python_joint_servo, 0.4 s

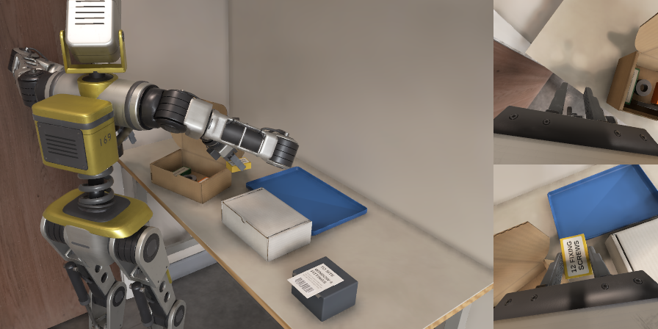R joints 45 56 -74 140 23 -111 111, 353 -261 134, 47 -40 -79, -65 -76 0, 44. L joints 93 55 -115 134 51 -68 79, 379 178 133, 39 -5 -92, -17 -99 -2, 31. Torso joints 461. Base. Camera -962 -825 865, 82 33 -46, 38 -93 1
right.servo_j([0.789, 0.976, -1.284, 2.436, 0.405, -1.929, 1.945])
right.gripper.move(0.044)
left.servo_j([1.622, 0.954, -2.006, 2.335, 0.897, -1.187, 1.384])
left.gripper.move(0.031)
torso.move(0.461)
base.move(0.000, 0.000, 0.000)

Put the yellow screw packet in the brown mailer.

right.servo_j([0.808, 0.852, -1.338, 2.435, 0.341, -1.937, 1.859])
right.gripper.move(0.041)
left.servo_j([1.622, 0.954, -2.006, 2.336, 0.897, -1.187, 1.385])
